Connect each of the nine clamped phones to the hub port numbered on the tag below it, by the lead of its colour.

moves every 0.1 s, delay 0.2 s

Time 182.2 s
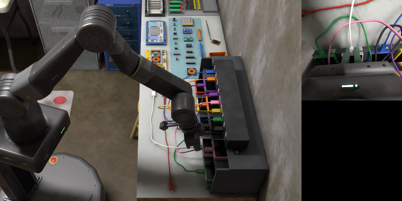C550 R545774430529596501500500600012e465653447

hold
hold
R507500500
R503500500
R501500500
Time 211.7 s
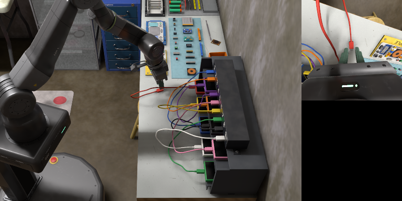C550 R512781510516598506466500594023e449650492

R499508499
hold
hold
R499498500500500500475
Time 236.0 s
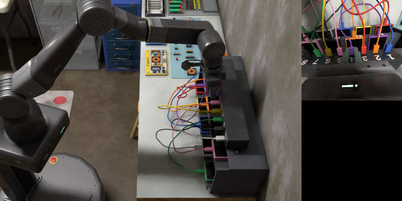C550 R558741464516599500499500600015e462652464

R498499500
R498499500
hold
hold
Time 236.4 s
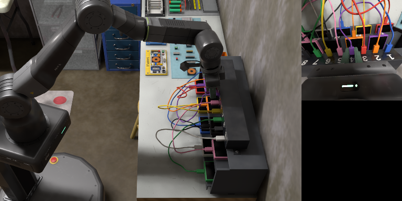C550 R558741464519598500500500600015e461649464

hold
hold
R497499500
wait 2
R494499500500500500500
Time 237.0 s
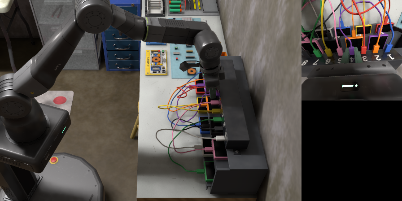C550 R558741464520598500500500600015e460649464

R491499500
R489499500
R490499500
R494499499
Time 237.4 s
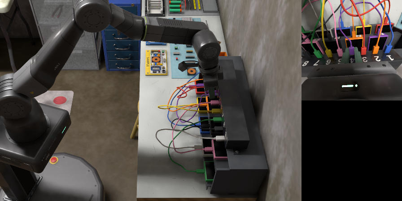C550 R556741464520598500500500600015e458647464

hold
hold
hold
hold
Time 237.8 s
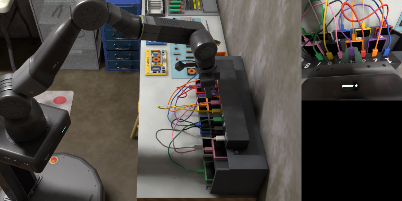C550 R554741464519598500500500600015e458647464

hold
R500499498
hold
R499499499
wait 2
R501498500
R504498500
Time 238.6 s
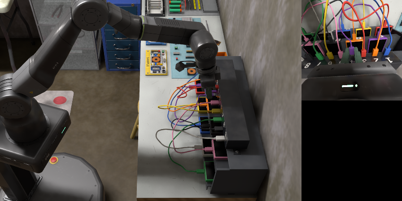C550 R555741464519598500500500600015e458647464

R505499499
R505499499
R506498499
R509499499
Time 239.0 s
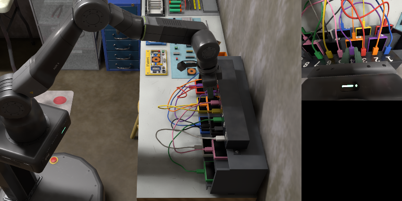C550 R557741464519598500500500600015e459649464

R510499500
R511499500
R514499500
R517499500
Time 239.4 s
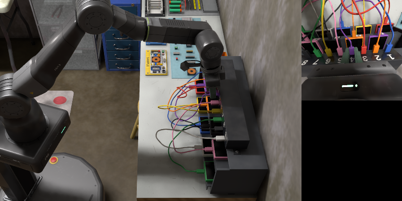C550 R558741464516599500499500600015e462651464

hold
hold
R511500500
R504500500
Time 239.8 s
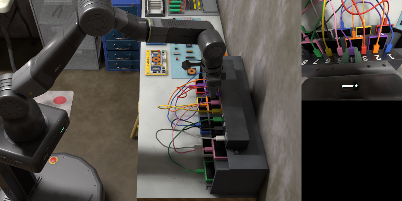C550 R558740464515599500499500600015e463653464

R500499500
R498499500
R498499499
R498499499
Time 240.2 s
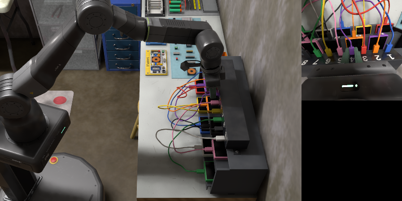C550 R558741464518598500500500600015e461650464

hold
hold
hold
R497499500
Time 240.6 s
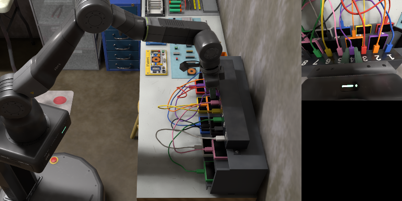C550 R558741464520598500500500600015e460649464

R496499500
hold
hold
hold
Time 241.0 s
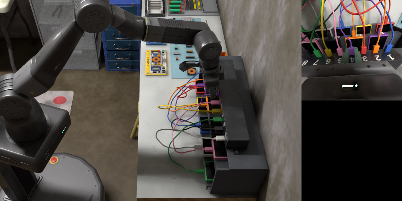C550 R558741464520598500500500600015e460649464

R495498499
R493498499
R493498499
R493498499
R495499500
